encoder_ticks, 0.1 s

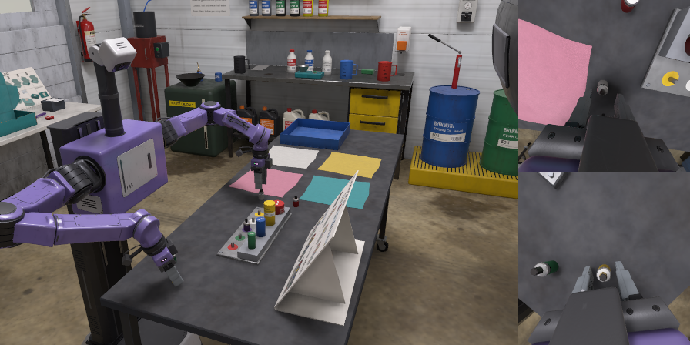R joints 134 78 31 137 -82 -62 22, 390 -225 22, 22 27 -94, 78 -63 0, 43. L joints 119 82 58 116 -56 -103 66, 432 375 71, 0 0 -100, 2 -100 0, 43. Torso joints 672. Base. Camera 1033 -1098 817, -35 85 -40, 93 37 -2
3567,2941,2396,3611,1112,1343,2301,43,3399,2982,2711,3365,1414,876,2797,43,672,0,0,2048

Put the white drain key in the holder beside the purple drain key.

3567,2941,2396,3611,1112,1343,2301,3,3399,2982,2711,3366,1414,876,2798,43,672,0,0,2048
